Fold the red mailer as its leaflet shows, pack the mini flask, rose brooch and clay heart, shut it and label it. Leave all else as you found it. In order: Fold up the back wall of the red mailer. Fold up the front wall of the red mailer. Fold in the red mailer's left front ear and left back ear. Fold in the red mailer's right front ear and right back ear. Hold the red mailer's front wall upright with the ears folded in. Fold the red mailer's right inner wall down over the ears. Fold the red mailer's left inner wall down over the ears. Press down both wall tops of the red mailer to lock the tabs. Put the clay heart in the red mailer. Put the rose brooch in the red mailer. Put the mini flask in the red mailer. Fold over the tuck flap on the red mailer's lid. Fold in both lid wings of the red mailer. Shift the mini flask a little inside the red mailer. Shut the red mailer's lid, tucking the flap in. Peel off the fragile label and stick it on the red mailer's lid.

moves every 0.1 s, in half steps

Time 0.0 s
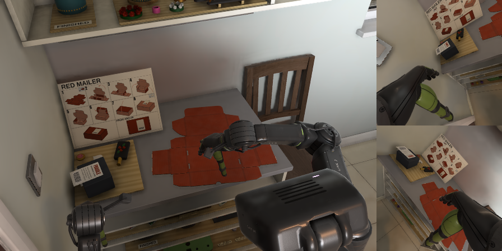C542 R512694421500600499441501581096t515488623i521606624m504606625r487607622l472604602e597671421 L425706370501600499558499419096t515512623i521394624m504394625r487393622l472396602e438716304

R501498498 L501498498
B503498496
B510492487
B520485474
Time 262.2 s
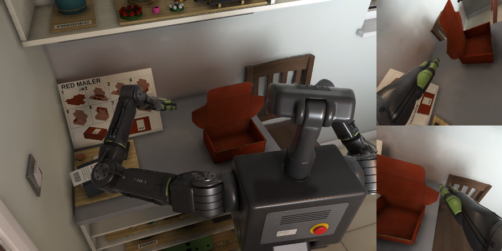C542 R585703502458591503489491599030t555604574i527643597m505654602r483645598l460623585e651715438 L463705488501600500444501417029t555396574i527357597m504347602r483355597l460377585e434683401

hold
hold
hold
hold
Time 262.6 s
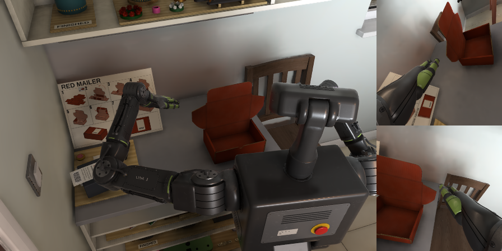C542 R588703502457590504490491599030t555604574i527643597m505654602r483645598l460623585e652715438 L466703489500600501444500417029t555396574i527357597m504347602r483355597l460377585e434683402

hold
L498500499500498500500
hold
hold
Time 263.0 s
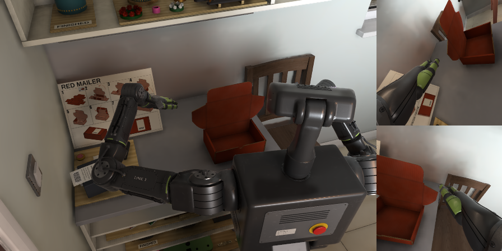C542 R586703502457590504489491599030t555604574i527643597m505654602r483645598l460623585e651715438 L464704489500600500445500417029t555396574i527357597m504347602r483355597l460377585e434683402

hold
hold
Lt506504502i499502503m500503503
Lt521524515i495512512m499527519r500513511l500503504
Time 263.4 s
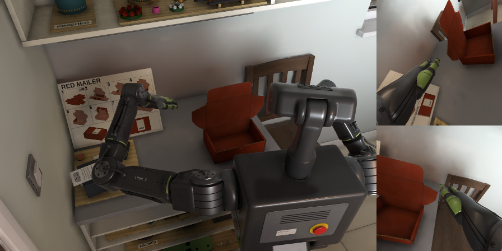C542 R586703502457590504489491599030t555604574i527643597m505654602r483645598l460623585e651715438 L464704489500600500445500417030t558398575i526358598m504349604r483355598l460377585e434683402

Lt519554534i491521519m499580518r503558523l503529518
Lt493580546i490529521m501602480r506595498l513569510
Lt448591536i493527516m503577455r507587458l517578479
Lt446567518m502532458r505547447l513553461
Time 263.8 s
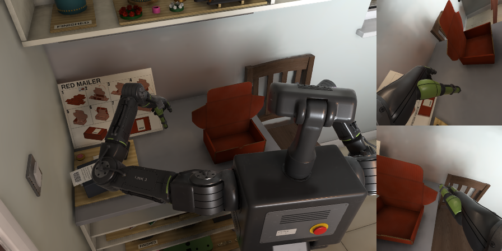C542 R586703502457590504489491599030t555604574i527643597m505654602r483645598l460623585e651715438 L464704489500600500444500417040t559473621i516386620m505451595r488449600l471444596e434683402

Lt462538502i499509504r502511466l508518465
Lt485516497m500502493l504501485
Lt494506498m500500496l502500495
Rt506497502i500498503m500499501 Lt494502499l501499497
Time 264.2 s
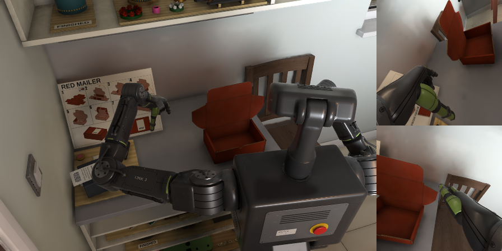C542 R586703502457590504489491599030t556604574i527643597m505654602r483645598l460623585e651715438 L464704489500600500445500417071t519512623i515395624m506456575r490460566l479461561e434683402

Rt521476515i499488513m500491509r500486512l500496504
Rt519446534i498479519m501475518r503439522l504472518
Rt493419545i498471521m502465520r506404496l513431510
Rt448408536i498474516m502466514r507414461l518423479
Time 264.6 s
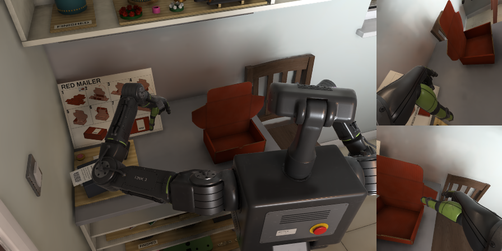C542 R586703502457590504489491599065t569541615i525619618m506624622r486564612l470574603e651715438 L464704489500600500445500417071t515512623i515395624m506456575r490460566l479461559e434683402

Rt446433518m501478507r505455451l513445460
Rt462463502i499491504m500488502l508482467
Rt486485497r500498491l504499487
Rt491494498m500497500r500500494l502500495
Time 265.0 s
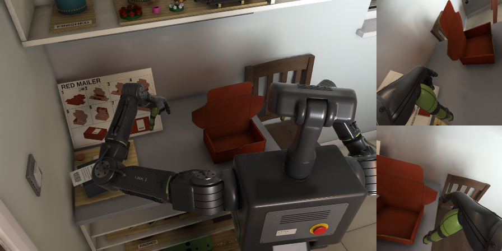C542 R586703502457590504489491599096t521489624i524606624m506607625r490540570l478538563e651715438 L464704489500600500445500417071t515512623i515395624m506456575r490460566l479461559e434683402

Rl501501496
hold
hold
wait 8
Rt500506501i500492501m500494499 L476506495501484503500t500490501i500505501
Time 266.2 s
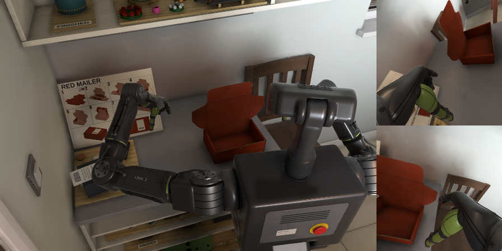C542 R586703502457590504489491599096t515487623i524606624m506606626r490540566l479539560e651715438 L464704489500600500445500417071t515512623i515395624m506456575r490460566l479461559e434683402

Rt500512502i500485501m500488500 L449514492500466504500t500484500i500512501
Rt500512501i500486501m500488500 L437518489500458504500t500484497i500512501
Rt500513500i500488500m500487500 L434518490500458504500t500487491i500509499
Rt500510500i500489500m500488500 L434520491500456504500t500494494i500510490
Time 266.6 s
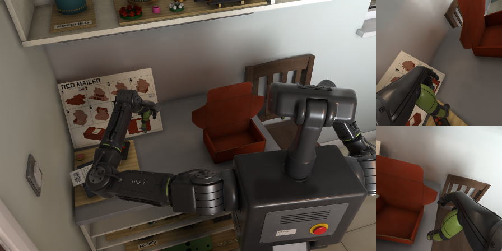C542 R586703502457590504489491599075t515501625i524589626m506593625r490540566l479539560e651715438 L451708487497600500470499404046t516493620i515409625m506456575r490460566l479461559e431682394

Rt500512500i500489500m500488500 L434520491502456505500t500497495i500507492
Rt500513500i500489500m500488500 L434520490502456505500t500498495i500504492
Rt500511500i500495500m500490500 L434520490500456504500t500497497i500499500m500500499
Rt500503500i500495500m500495500 L432520491499456506500t499493497i500505500m500500498r500500498l500500499
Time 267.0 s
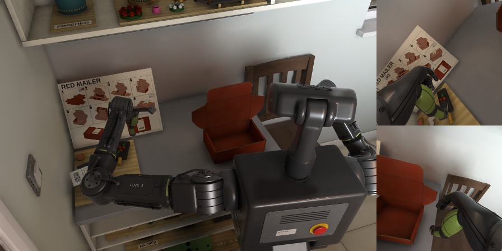C542 R586703502457590504489491599046t515516625i524577626m506578625r490540566l479539560e651715438 L436713485494600499504499400038t516489614i515416617m506456575r490460566l479461559e429681388

Rt500502500m500497500 L427522491499458506500t500500499i500502497m500501500r500499500l500501500
L417524488502462505500t500501499
Rt500509499i500495499m500495499r500500498l500500498 L409526487502466505500m500500501r500500501l500500501
Rt500503500i500498500m500498500r500500499l500500499 L409526487500478504500
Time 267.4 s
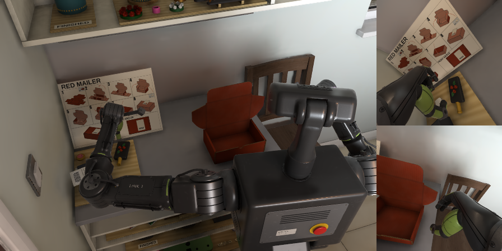C542 R586703502457590504489491599040t515518624i524573625m506574625r490540566l479539560e651715438 L417719483491600497534500406035t515488612i515418614m506457575r490459566l479461560e429681386

Rt500501500i500501500m500500501r500500501 L415526489499490502500
Rm500502500r500500501l500500501 L419526489
Rm500501500 L423524491
L428520489
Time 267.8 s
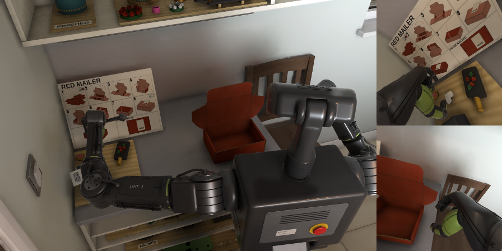C542 R586703502457590504489491599039t515520624i524574625m506574625r490540566l478539559e651715438 L398726481491599495538499407036t516488612i515418614m506456575r490460566l478461560e430682387

L441516490
L468508494
L492498498
hold
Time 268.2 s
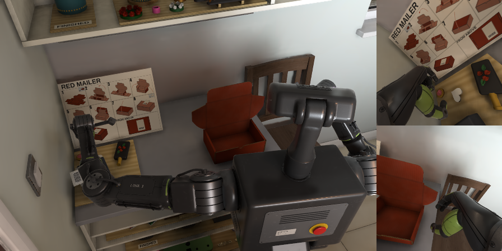C542 R586703502457590504489491599039t515520624i524574625m506574625r490540566l478539560e651715438 L389729480491599496538500407036t515488612i515418614m506456575r490460566l478461560e430683389

hold
L503520499e500500500
L501544498502498501500
L501554498
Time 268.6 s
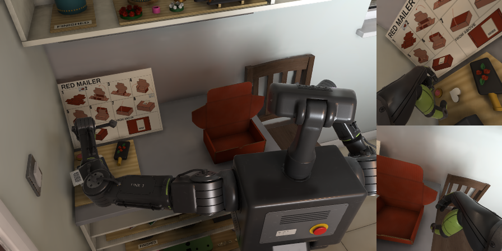C542 R586703502457590504489491599039t515520624i524574625m506574625r490540566l478539560e651715438 L389733481490599496538500408036t516488612i515418614m506456575r490460566l478461560e430684389

L503556499
L503548499
L502544496
L503534495
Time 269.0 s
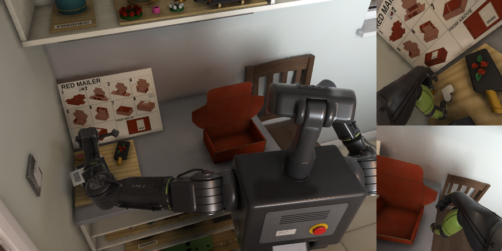C542 R586703502457590504489491599039t515520624i524574625m506574625r490540566l478539560e651715438 L389745480490599496539500408036t516488612i515418614m506456575r490460566l478461560e431688390

L504528495
L503524495
L503522493
L503512495
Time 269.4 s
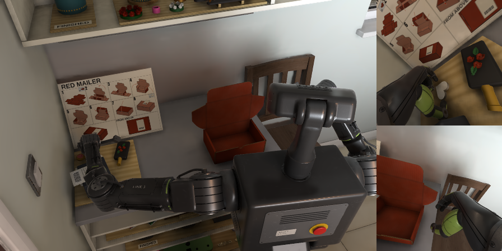C542 R586703502457590504489491599039t515520624i524574625m506574625r490540566l478539560e651715438 L389752479490599497539501408036t515488612i515418614m506456575r490460566l478461560e432690390

hold
Lt500501500
hold
Lt501496495i501505494
